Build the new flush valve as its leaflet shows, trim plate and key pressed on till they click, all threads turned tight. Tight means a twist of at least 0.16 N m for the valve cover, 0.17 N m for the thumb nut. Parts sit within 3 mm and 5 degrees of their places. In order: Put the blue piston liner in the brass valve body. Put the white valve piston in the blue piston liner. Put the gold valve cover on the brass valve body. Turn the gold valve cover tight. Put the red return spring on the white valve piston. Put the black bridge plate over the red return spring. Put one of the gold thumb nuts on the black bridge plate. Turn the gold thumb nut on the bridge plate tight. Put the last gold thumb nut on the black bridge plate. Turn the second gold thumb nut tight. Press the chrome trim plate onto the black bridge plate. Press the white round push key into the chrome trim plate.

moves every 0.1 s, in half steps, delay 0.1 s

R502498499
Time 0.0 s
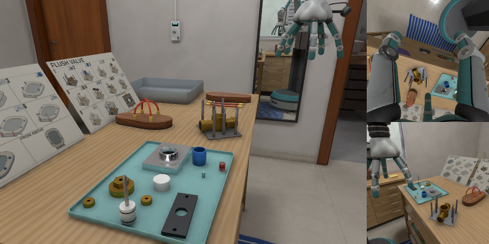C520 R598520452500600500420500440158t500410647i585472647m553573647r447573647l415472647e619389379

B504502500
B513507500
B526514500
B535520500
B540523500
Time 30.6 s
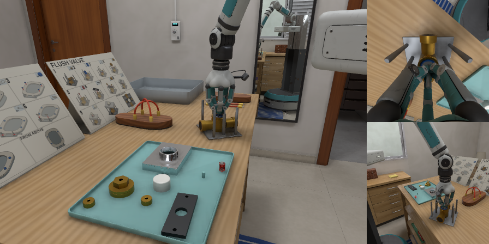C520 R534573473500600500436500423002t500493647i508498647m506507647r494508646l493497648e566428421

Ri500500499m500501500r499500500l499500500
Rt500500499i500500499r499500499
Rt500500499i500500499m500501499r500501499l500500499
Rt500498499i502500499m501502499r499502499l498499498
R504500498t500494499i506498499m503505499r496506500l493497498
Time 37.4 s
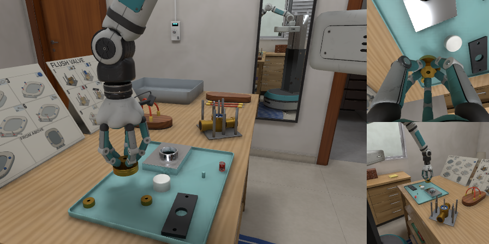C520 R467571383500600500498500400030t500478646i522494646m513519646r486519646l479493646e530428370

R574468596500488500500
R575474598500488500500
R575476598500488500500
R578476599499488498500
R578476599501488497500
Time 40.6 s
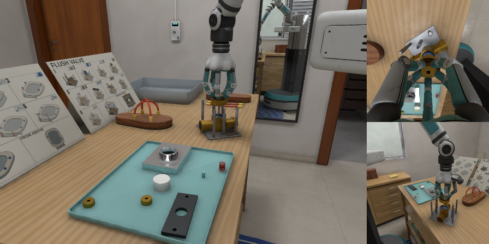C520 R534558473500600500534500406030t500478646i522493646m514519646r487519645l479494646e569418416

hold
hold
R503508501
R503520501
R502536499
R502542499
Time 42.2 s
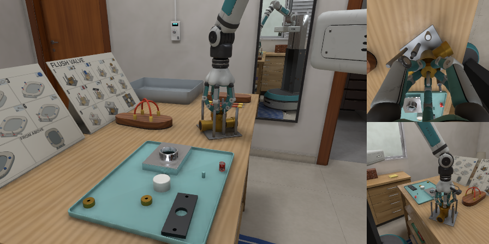C520 R534571473500600500522500403030t500478645i522494646m514519646r487519646l479494646e566427421

R501504497500598500500t500511495i483504491m491487493r507489494l516503492
R501504497500608500500m491488493
R501504497501610502500t500510495i484504492l515503493
R501504497501610502500m490490493
R501504497500610500500
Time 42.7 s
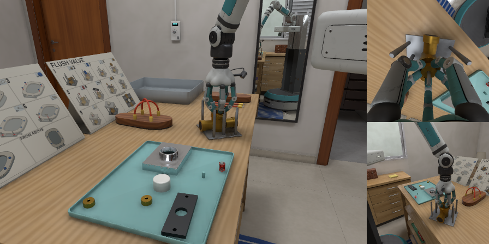C520 R534571473500600500437500422030t500478646i522493646m515519646r487519646l479494646e566427421

R499504498498610501500i484505492m490489493r506490495
R500504500498610501500l514499494
R500504500498610501500
R499504498501610502500
R499504498501610502500
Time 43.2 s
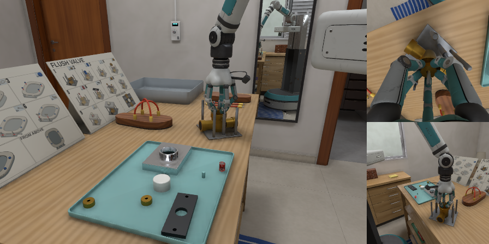C520 R534571473500600500400500510030t500477646i522491647m515518646r488519646l479495646e566427421

R499504498500612500500t500512494i485508491m489492494r504491495l515498493
R500504500500610500500
R500504500503610501500
R500504500501610502500
R501504502501610502500
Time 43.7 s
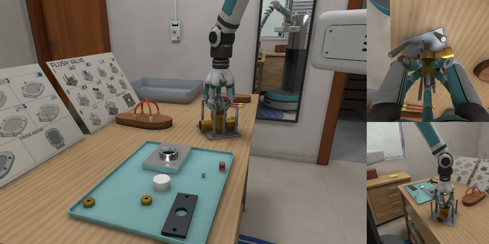C520 R534571472500600500454500589030t500477646i522494646m512519645r486518645l479493647e566427421

R501504502500610500500i485504493m494489495r508492496l515502493
R503504501500610500500
R503504501501610502500
R503504501501610502500i485503492m494489494r508493495
R503504501501610502500
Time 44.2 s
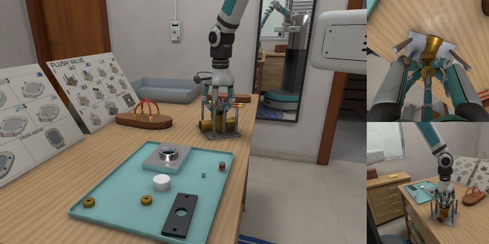C520 R534571472500600501549499587030t500477646i522494646m513518646r486518646l478494646e566427421

R503504501498610501500
R503504501498610501500
R504504498500612500500i485505493m492491494r506491495l516497492
R504504498503612501500
R504504498502610499500
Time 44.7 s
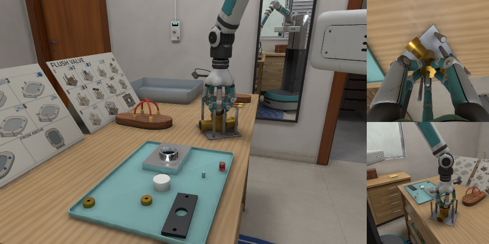C520 R534571473500600499600500507030t500477646i522493646m513519646r486518646l478494646e566427421

R504504500500610500500
R504506498498598501500i487509492m489492494r503489496l517495493
R504504498498580501500t500510495i488507493m491492495r503490496l515499493
R503498497498550501500t500505498i494503497m497496498r502496498l507499497
R503492497500522500500t500499500i500499500m501500500r499500500l501500500
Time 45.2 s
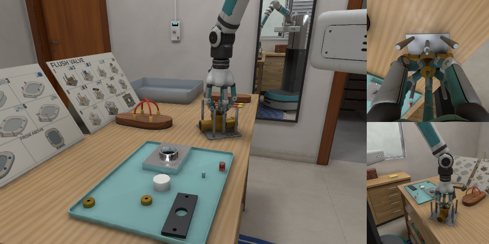C520 R534571473500600500572500431029t500477645i520492646m513518646r488520646l477496646e566427421

R503486497502488499500i501499500m501500500r500501499l500500499
R501482497502460499500
R502482499501430502500t500500499i500499499m501501499r500502499l500500499
R502490499501408502500i501499500m501501500l498500500
R502496499500396500500t500498501i504499501m501502501r498501501l497498501
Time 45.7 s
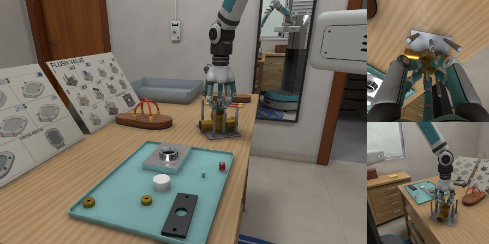C520 R534568473500600500591500458032t500476645i522491646m515519645r487521645l477496646e566425420

R502498499500392500500t500498501i504500500m501502501r498501501l498497501
R502498499500390500500t500498501i503501500m501502501r498501501
R504498498500392500500l499497500
R504498498500392500500r499500500
R502498499500392500500m500501500r499500500
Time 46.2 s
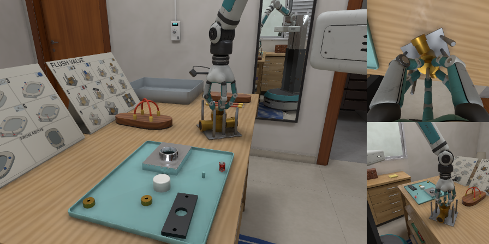C520 R534568472500600500585500552037t500473646i526491647m516521647r485522646l474492647e566424420

R502498499500390500500
R502498499500390500500
R502498499500392500500
R502498499500392500500
R502500499500392500500
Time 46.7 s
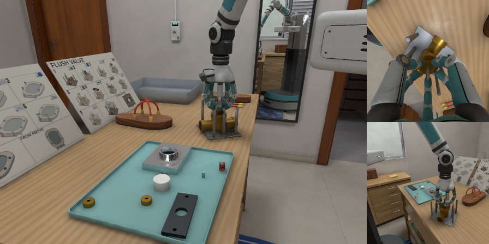C520 R534568473500600500502500600038t500473646i526492647m516522647r484522646l474491646e566424420

R503500501500392500500
R504498500500392500500
R504498498500390500500
R502498499500390500500
R502498499500392500500
